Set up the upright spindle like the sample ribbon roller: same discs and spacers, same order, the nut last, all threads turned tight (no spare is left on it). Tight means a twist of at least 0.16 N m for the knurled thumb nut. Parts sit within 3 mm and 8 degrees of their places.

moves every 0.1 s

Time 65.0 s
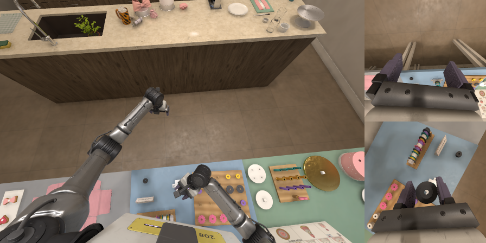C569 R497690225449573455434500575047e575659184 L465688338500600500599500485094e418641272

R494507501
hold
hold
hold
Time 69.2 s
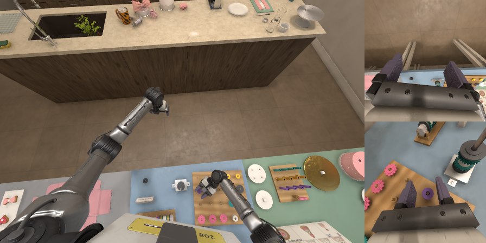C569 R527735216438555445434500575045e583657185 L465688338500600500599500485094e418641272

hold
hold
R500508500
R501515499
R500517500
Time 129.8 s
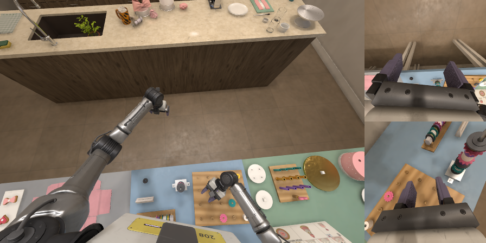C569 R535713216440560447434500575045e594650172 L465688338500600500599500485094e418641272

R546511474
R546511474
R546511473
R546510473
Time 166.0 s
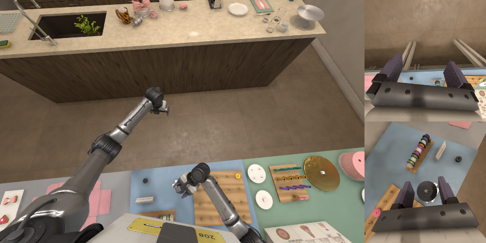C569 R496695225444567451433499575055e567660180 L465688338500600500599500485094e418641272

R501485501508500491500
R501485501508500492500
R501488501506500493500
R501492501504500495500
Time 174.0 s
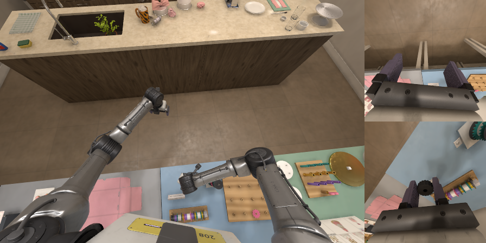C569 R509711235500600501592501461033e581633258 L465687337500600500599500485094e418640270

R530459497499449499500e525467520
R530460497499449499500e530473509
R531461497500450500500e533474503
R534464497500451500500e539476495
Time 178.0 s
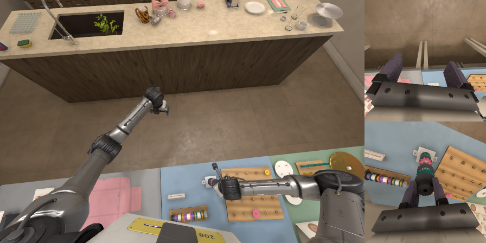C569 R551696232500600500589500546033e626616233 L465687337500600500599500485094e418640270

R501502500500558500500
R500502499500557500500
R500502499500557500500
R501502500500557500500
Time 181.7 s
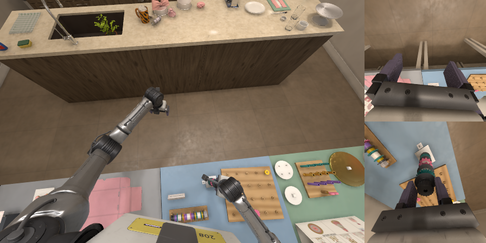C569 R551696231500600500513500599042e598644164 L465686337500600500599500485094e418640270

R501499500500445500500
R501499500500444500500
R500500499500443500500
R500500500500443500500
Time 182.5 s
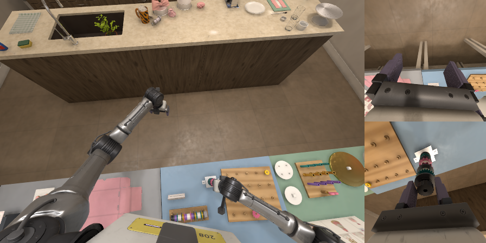C569 R552697231500600500400500499042e620634190 L465687337500600500599500485094e418640270

R500500500500444500500
R500500500500444500500
R500500500500443500500
R500500501500443500500
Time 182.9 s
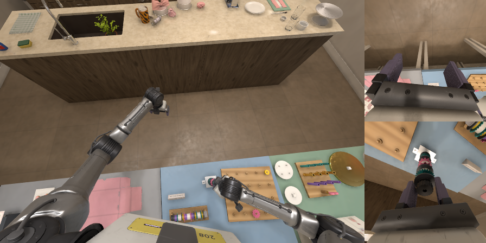C569 R552696231500600500436500423042e625630200 L465687337500600500599500485094e418640270

R500500500500444500500e506490525
R500500500500444500500
R500500500500444500500
R500500500500443500500
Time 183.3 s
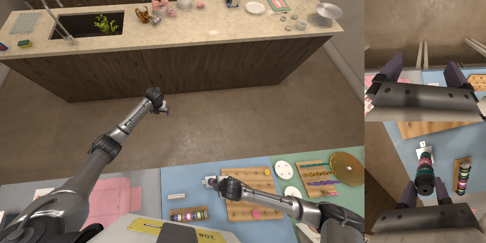C569 R552697231500600500505500400042e627626210 L465687337500600500599500485094e418640270

R500500500500443500500
R500500500500444499500
R499500500500444500500
R499500500499443500500
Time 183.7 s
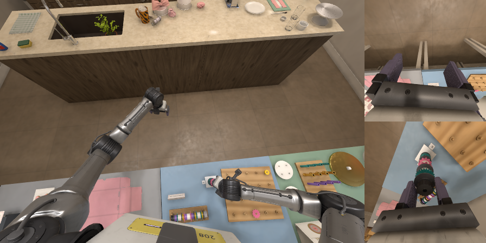C569 R552697231500600500585500448042e628622219 L465687337500600500599500485094e418640270

R500499500500443500500e499489527
R500499500500444500500
R501500500500444500500
R500500500500444500500
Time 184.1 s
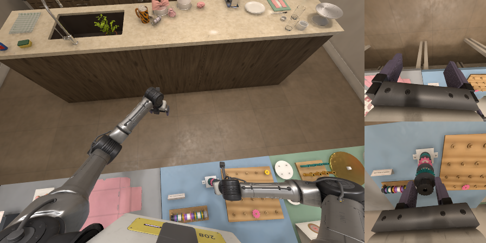C569 R552696231500600500595500531042e627617231 L465686337500600500599500485094e418640270

R500500501500443500500
R499500501500445500500
R500500500500456500500
R500500499500468500488
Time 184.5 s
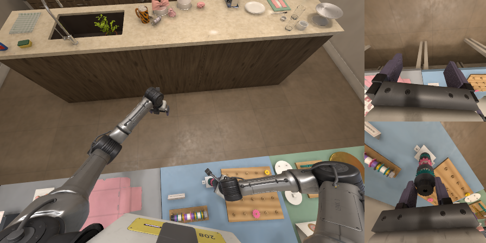C569 R552696231500600500545500589042e623612243 L465686337500600500599500485094e418640270

R500500500500483500500
hold
hold
hold
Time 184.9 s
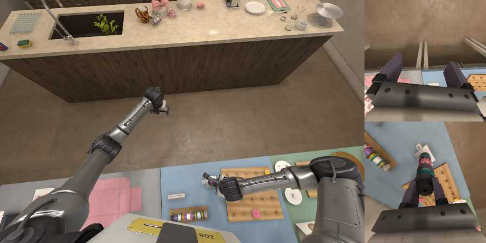C569 R552696232500600501531500595032e622611245 L465686337500600500599500485094e418640270

hold
R500500500499512500500
R500500500499526500500
R500500499500540500500
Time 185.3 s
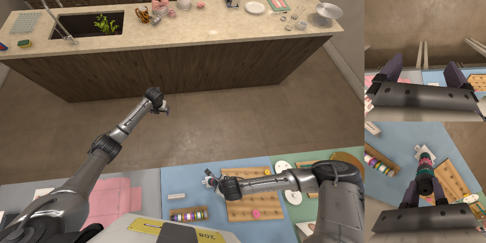C569 R552696232500600500555500583032e623612242 L465686337500600500599500485094e418640270

R500500499500551500500
R500500499500556500500
R500500500500556500500
R500500500500556500500
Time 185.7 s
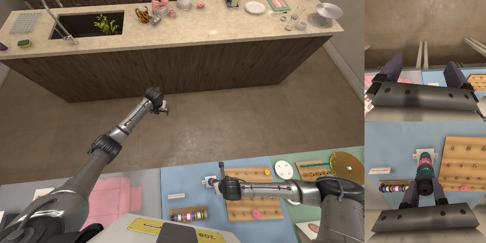C569 R552696231500600500599500515032e627618229 L465686337500600500599500485094e418640270

R500500500500557500500
R500500500500557500500
R500500500500557500500
R500500500500556500500
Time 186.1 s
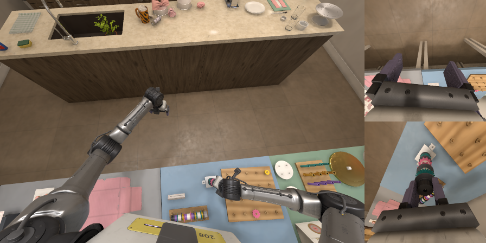C569 R552696231500600500582500443032e628623218 L465686337500600500599500485094e418640270

R500500500500556500500e499508480
R500500500500557500500
R500500500500557500500
R500500500500556500500
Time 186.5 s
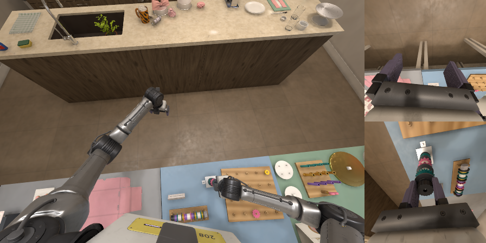C569 R552696231500600500510500400032e627627209 L465687337500600500599500485094e418640270

R500500500500556500500
R499500500500557500500
R499500500500557500500e494508480
R500500500500556500500
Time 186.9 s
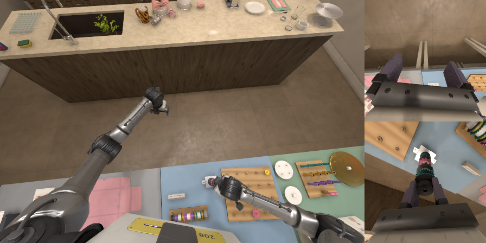C569 R552697232500600500424500435032e624631199 L465687337500600500599500485094e418640270

R500500500500556500500
R500500499500557500500
R500500500500557500500
R500500500500556500500e488510477
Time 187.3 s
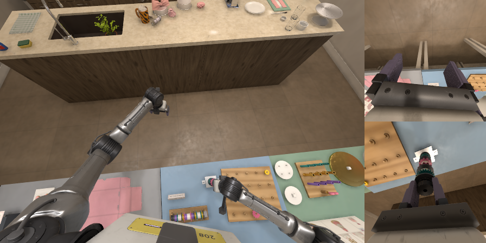C569 R552697231500600500400500505032e620635189 L465687337500600500599500485094e418640270

R499500500500556500500
R500500500500557500500
R500500500500557500500
R500500500500556500500e475511471
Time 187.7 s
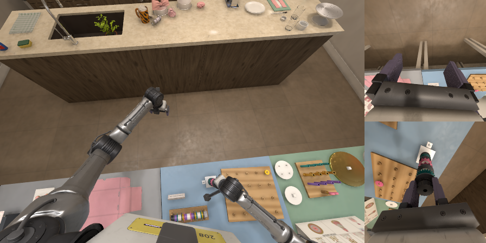C569 R552697232500600500448500585032e611640177 L465686337500600500599500485094e418640270

R499500500500556500500
R499500500500557500500
R500500499500555500500e463510471
R500500500500544500500
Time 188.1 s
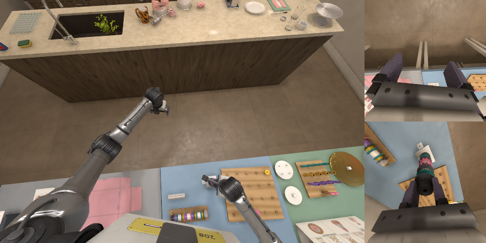C569 R552697231500600500519500598032e597645163 L465687337500600500599500485094e418640270

R500500500500531499510
R500500500500517499500
hold
R500500500
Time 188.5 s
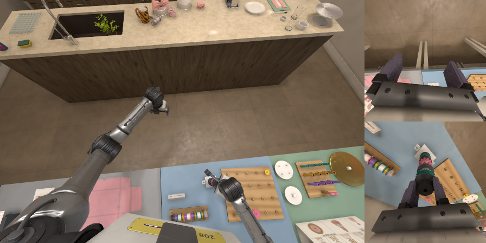C569 R552697231500600500548500588035e589646159 L465687337500600500599500485094e418640270

R500500500500500500500
hold
hold
hold
R500500500500488500500
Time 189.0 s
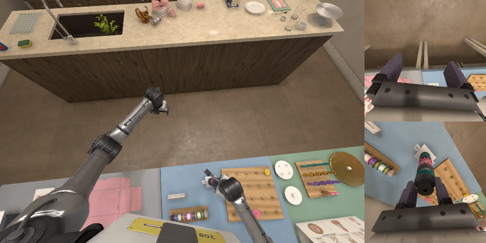C569 R552697231500600500548500588042e589646159 L465687337500600500599500485094e418640270

R500500500500474500500e525495515
R500500501500460500500
R500500501500449500500
R500500500500444500500e538487531
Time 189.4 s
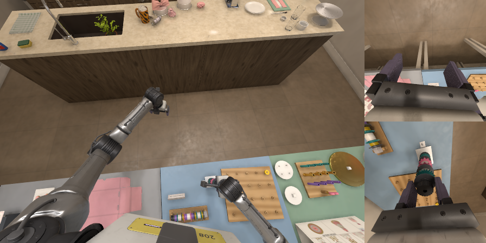C569 R552697231501600500482500598042e602643168 L465687337500600500599500485094e418640270

R500500500500443501500
R501500500499444501500
R500500500500444500500
R500500500500444500500
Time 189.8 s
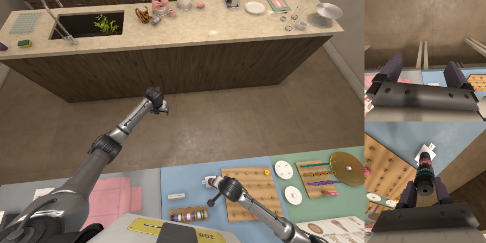C569 R552697231500600500419500559042e615638181 L465687337500600500599500485094e418640270

R500499500500444500500e519489530
R500499500500444500500
R500500500500443500500
R499500500499443500500
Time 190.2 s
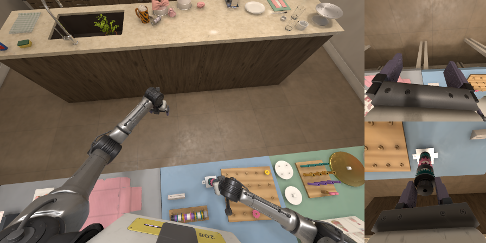C569 R552697231500600500406500467042e622633193 L465686337500600500599500485094e418640270

R500500500499444500500
R500500500500444500500
R500500500500443500500
R500500500500443500500
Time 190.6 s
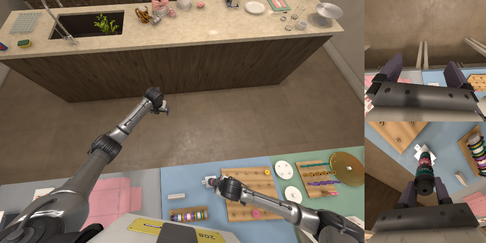C569 R552697231500600500464500407042e625629203 L465686337500600500599500485094e418640270

R500500500500444500500e505489524
R500500500500444500500
R500500501500444500500
R500500500499444500500
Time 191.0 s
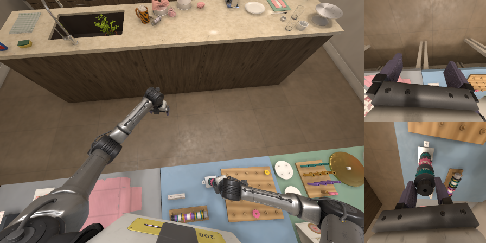C569 R552697231500600500546500411042e627625212 L465687337500600500599500485094e418640270

R500500500500443500500
R500500500500443500500
R499499500500443500500
R499499500500444500500
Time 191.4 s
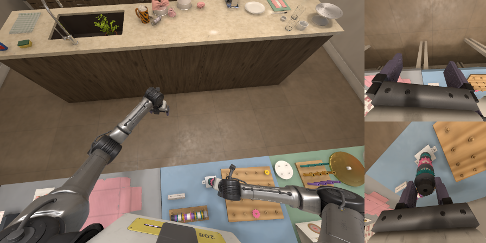C569 R552697231500600500598500478042e627621222 L465687337500600500599500485094e418640270

R500500500500444500500e498488528
R500500500500443500500
R500500501500443500500
R500500500500444500500
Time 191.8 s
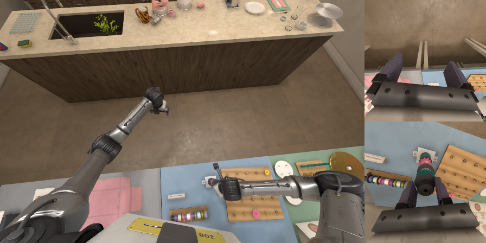C569 R552697231500600500580500560042e626616234 L465687337500600500599500485094e418640270

R500500500500446500500
R500500500500456500500
R500500500499468499488
R500500500499483499500
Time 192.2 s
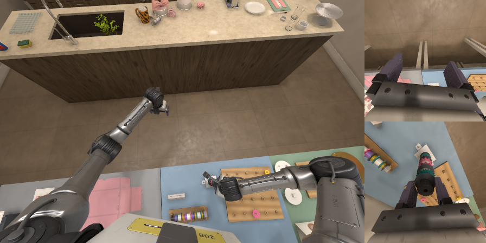C569 R552697231500600500533500595042e622611245 L465687337500600500599500485094e418640270

R500500500500495500500
hold
hold
hold
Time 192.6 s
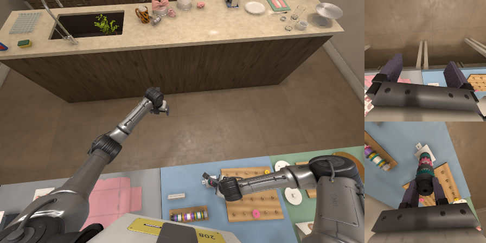C569 R552697231500600500531500595033e622611246 L465687337500600500599500485094e418640270

hold
hold
R500500500500512500500
R500500500500526500500
R500500500500540500500
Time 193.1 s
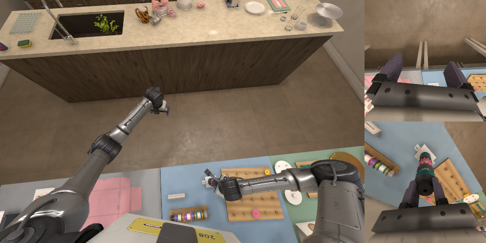C569 R552697231500600500555500583033e623612243 L465687337500600500599500485094e418640270

R500500500500551500500
R500500500500556500500
R500500500500556500500
R500500500500556500500
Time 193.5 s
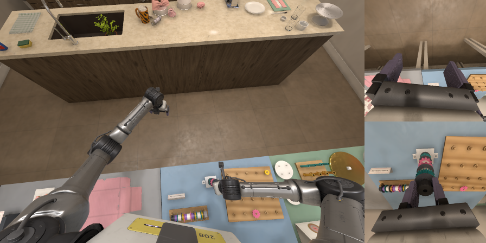C569 R552697231500600500599500515033e627618230 L465687337500600500599500485094e418640270

R500500500500557500500
R500500500500557500500
R500500500500556500500
R500500500500556500500
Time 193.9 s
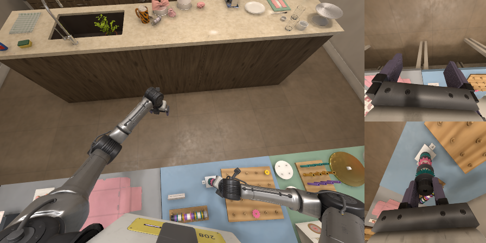C569 R552697231500600500576500434033e628623219 L465687337500600500599500485094e418640270

R500500500500557500500
R500500500500557500500
R500500500500556500500e497508481
R500500500500556500500
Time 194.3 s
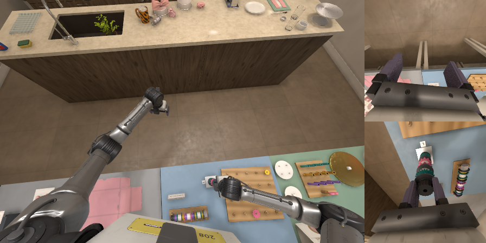C569 R552697231500600500500500400033e627626209 L465687337500600500599500485094e418640270

R499500500500557500500
R499500500500557500500
R500500500500556500500
R500500500500556500500
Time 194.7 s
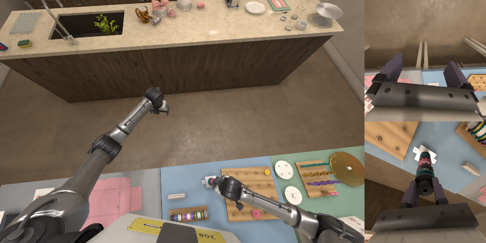C569 R552697232500600500424500435033e624631199 L465687337500600500599500485094e418640270

R500500500500557500500e492509480
R500500500500557500500
R500500500500557500500
R499500500500557500500
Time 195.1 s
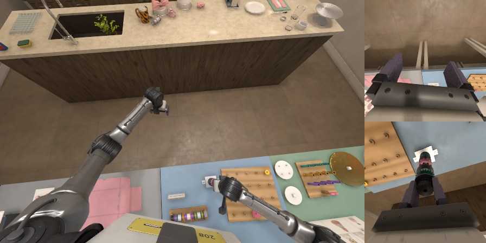C569 R552697231500600500401500516033e620635189 L465687337500600500599500485094e418640270

R500500500500556500500
R500500500500556501500
R500500500500556501500e480510473
R499500500500557500500
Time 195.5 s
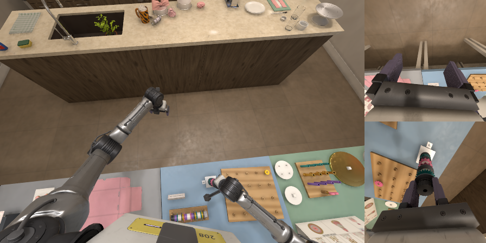C569 R552697232500600500447500585033e612640177 L465687337500600500599500485094e418640270

R499500500500557500500
R499500500500556500500e467511470
R500500500500554500500
R500500500500545500500
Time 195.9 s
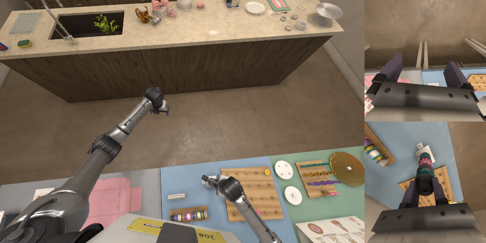C569 R552697231499600500527500596033e597645164 L465687337500600500599500485094e418640270

R500500499500532499509e475506484
R500500500500516499500
R500500500500505500500
R500500500
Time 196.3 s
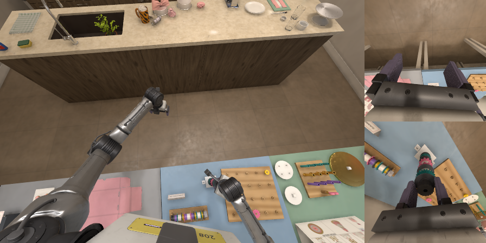C569 R552697231500600500548500588042e590646159 L465687337500600500599500485094e418640270

hold
hold
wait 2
R500500500500488500500
R500500500500474500500
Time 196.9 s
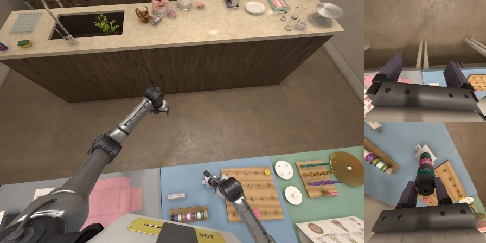C569 R552697231500600500536500593042e592646160 L465687337500600500599500485094e418640270

R501500501500460500500
R500500500500449500500e539489529
R500499500500445500500
R500499500500444500500
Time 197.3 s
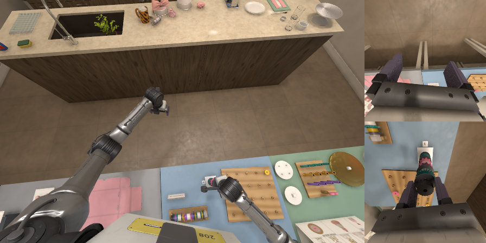C569 R552697231501600500462500592042e606642171 L465687337500600500599500485094e418640270

R500500500500443501500
R500500500500443501500
R500500500500444500500e521488531
R500500500500444500500
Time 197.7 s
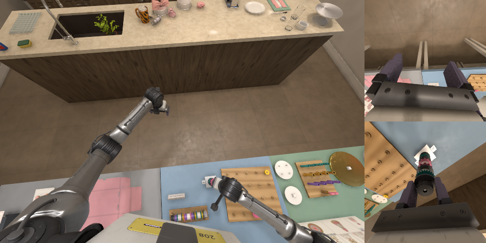C569 R552697231500600501405500531042e617637184 L465687337500600500599500485094e418640270

R500500501499443500500
R500500500499444500500
R500500500500444500500
R500500500500444500500
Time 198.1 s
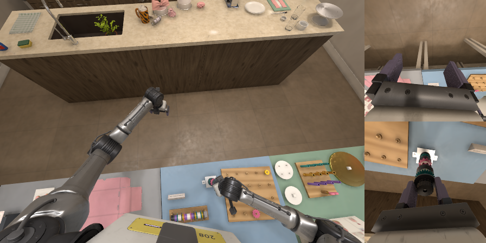C569 R552697231500600500415500448042e623632195 L465687337500600500599500485094e418640270

R500500500500444500500
R500500500500443500500
R500500500500443500500e507489525
R500500500500444500500
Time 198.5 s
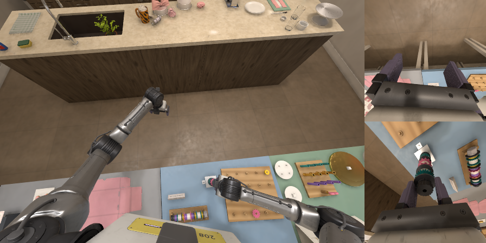C569 R552697231500600500484500401042e626628205 L465687337500600500599500485094e418640270

R500500501500444500500
R500500500499443500500
R499499500500443500500
R500499500500444500500
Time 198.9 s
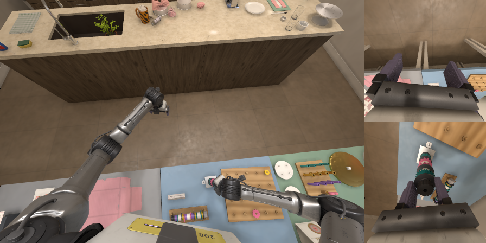C569 R552697231500600500556500417042e627624215 L465687337500600500599500485094e418640270

R500500500500444500500
R500500500500444500500
R500500500500444500500e498489527
R500500500500443500500
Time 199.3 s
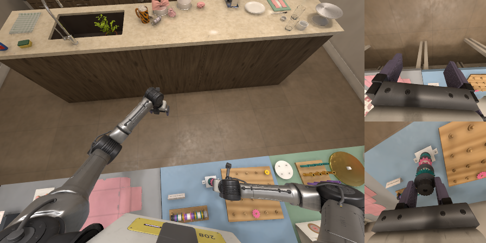C569 R552697231500600500600500499042e627620225 L465687337500600500599500485094e418640270

R500500501500443500500
R500500500499444500500
R500500500500444500500
R500500500500445500500
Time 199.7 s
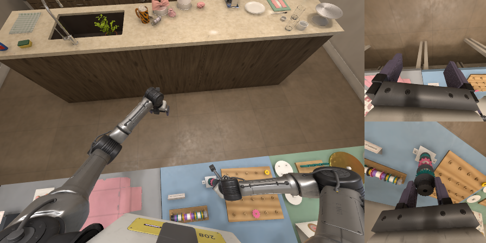C569 R552697231500600500574500568042e625615237 L465687337500600500599500485094e418640270

R499500500500455500500
R500500500500469500485
R500500500500483500500
R500499500
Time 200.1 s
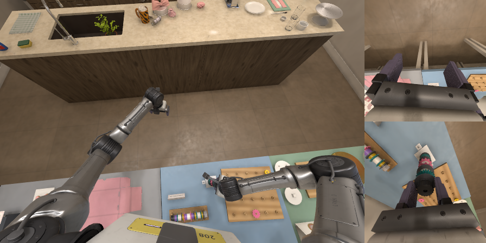C569 R552697232500600500531500595036e622611246 L465687337500600500599500485094e418640270

hold
hold
hold
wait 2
R500500500499512500500
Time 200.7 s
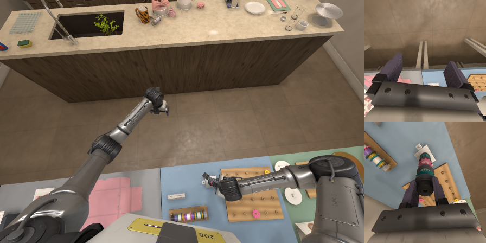C569 R552697231500600500531500595033e622611246 L465687337500600500599500485094e418640270

R500500500499525500500
R500500499500539500500
R500500499500549500500
R500500499500553500500
